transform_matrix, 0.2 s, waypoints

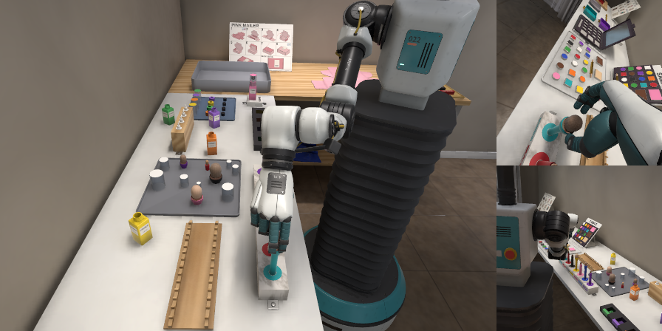R 661 -142 161, 1 0 -100, 93 37 1, 42, tips 15 18 124, 23 76 125, 6 75 125, -10 39 65, -21 39 57. Base. Camera 1061 -7 620, -73 -38 -57, -48 88 3
matrix: -0.368 0.930 0.013 0.661 0.930 0.368 0.005 -0.142 0.000 0.014 -1.000 0.161; gripper: 0.042; thumb: 0.015 0.018 0.124; index: 0.023 0.076 0.125; middle: 0.006 0.075 0.125; ring: -0.010 0.039 0.065; little: -0.021 0.039 0.057
base: 0.000 0.000 0.000

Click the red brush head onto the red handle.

matrix: -0.376 0.926 0.038 0.658 0.927 0.376 0.015 -0.158 -0.001 0.041 -0.999 0.190; ring: -0.010 0.040 0.066; little: -0.021 0.039 0.059
